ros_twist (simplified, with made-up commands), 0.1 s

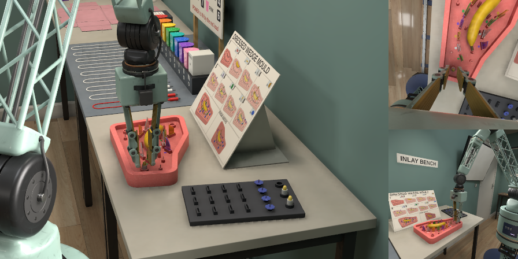R 532 -342 870, 0 0 -100, 0 -100 0, 27. Base. Camera -959 -50 1653, 87 -25 -42, -28 -96 0

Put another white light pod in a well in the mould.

twist: {linear: {x: -0.035, y: -0.053, z: 0.162}, angular: {x: 0.00, y: -0.01, z: -0.04}}
gripper: {position: 0.027}
cmd_vel: {linear: {x: 0.000, y: 0.000}, angular: {z: 0.00}}
